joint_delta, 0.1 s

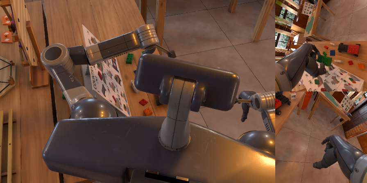R joints 67 47 -78 99 39 -68 13, 520 -261 113, 0 0 -100, 99 17 0, 54, tips 15 -1 124, 15 94 125, 6 44 74, -10 40 66, -21 39 60. L joints 39 94 -79 99 58 -85 39, 552 166 308, 7 30 -95, -97 24 1, 15, tips 17 -26 107, 17 -68 108, 6 -45 63, -11 -43 56, -22 -42 51. Torso joints 581. Base. Camera -304 0 1129, 62 15 -77, 23 -97 0

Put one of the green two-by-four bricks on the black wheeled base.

R500500500500501500500501t500499500i500500500m500500500r500500500l500500500 L449464446429451565493485t501487495i502512495m500500500r500500500l500500500 B500500500
